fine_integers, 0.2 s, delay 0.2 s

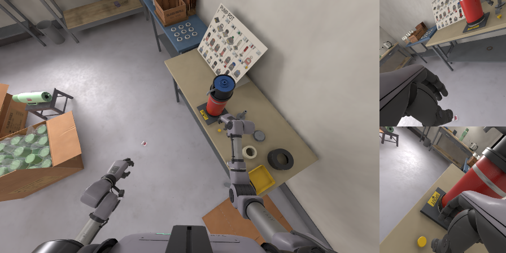R 526 -216 114, -1 0 -100, 87 49 0, 36, tips 15 21 124, 23 73 125, 5 72 125, -11 40 66, -27 38 59. L 230 340 173, 0 0 -100, -99 15 0, 26, tips 15 -26 124, 22 -67 125, 5 -68 125, -11 -40 66, -27 -38 60. Base. Camera 215 1 924, 35 1 -94, 2 -100 0
52593,-21582,11433,-15875,-27019,-17,3617,1527,2131,12399,2279,7272,12546,500,7223,12489,-1127,3971,6608,-2703,3754,5931,23008,33965,17263,-20452,23819,-35,2629,1504,-2621,12435,2230,-6745,12539,500,-6755,12478,-1128,-3977,6597,-2705,-3765,5960,0,0,0

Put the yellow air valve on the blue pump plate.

52175,-21646,6414,-15909,-27056,-31,3613,1535,2114,12400,2229,7250,12469,500,7227,12485,-1150,3973,6540,-2738,3770,5865,23023,33979,17267,-20451,23819,-37,2627,1518,-2679,12436,2254,-6747,12538,500,-6758,12474,-1134,-3976,6606,-2707,-3764,5968,-10,21,1
